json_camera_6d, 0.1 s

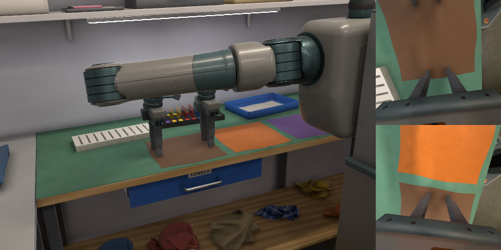R 76 58 1347, 4 94 34, 36 30 -88, 50. L -113 90 1282, 3 94 34, 35 31 -88, 51. Base. Camera 534, -4 -94 -34
{"right": {"position": [0.076, 0.058, 1.347], "rotation": [0.933, -0.161, 0.321, 0.356, 0.304, -0.883], "gripper": 0.050}, "left": {"position": [-0.113, 0.090, 1.282], "rotation": [0.935, -0.151, 0.321, 0.352, 0.308, -0.884], "gripper": 0.051}, "base": [0.000, 0.000, 0.000]}

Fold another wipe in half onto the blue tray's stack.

{"right": {"position": [0.075, 0.060, 1.347], "rotation": [0.933, -0.161, 0.321, 0.356, 0.304, -0.883], "gripper": 0.050}, "left": {"position": [-0.113, 0.091, 1.282], "rotation": [0.935, -0.153, 0.321, 0.354, 0.309, -0.883], "gripper": 0.051}, "base": [0.000, 0.000, 0.000]}
